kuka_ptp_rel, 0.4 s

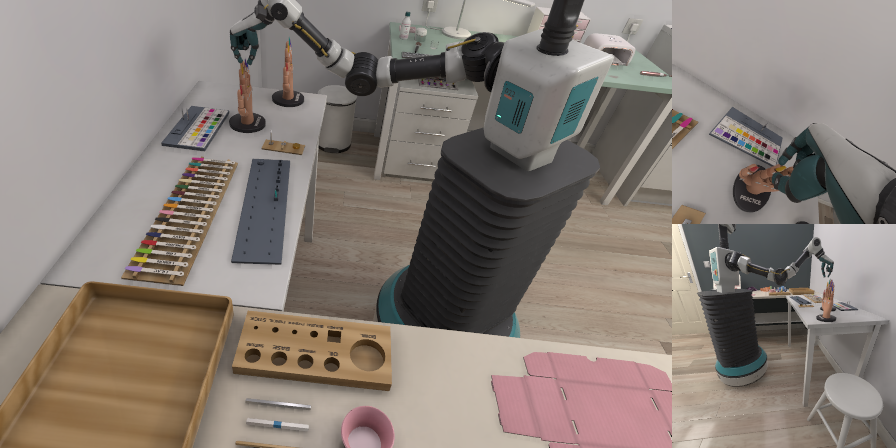R joints 63 45 73 14 -97 19, 536 -630 1028, 0 -4 -100, 71 -70 3, 4, tips 15 33 124, 16 61 126, 7 43 69, -10 41 61, -22 40 55. Torso joints 247. Base. Camera 1004 558 1516, -44 -60 -66, -85 53 8

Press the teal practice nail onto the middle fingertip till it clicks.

PTP_REL {A1 -5.57, A2 -8.10, A3 11.96, A4 -4.98, A5 -6.39, A6 5.86}
GRIP(5.3)
SET_index({index_x 0.0, index_y 1.5, index_z 0.1})
SET_middle({middle_x -0.9, middle_y -0.6, middle_z 2.8})
SET_ring({ring_x 0.1, ring_y 1.5, ring_z 3.6})
SET_little({little_x -0.7, little_y 0.1, little_z 3.1})
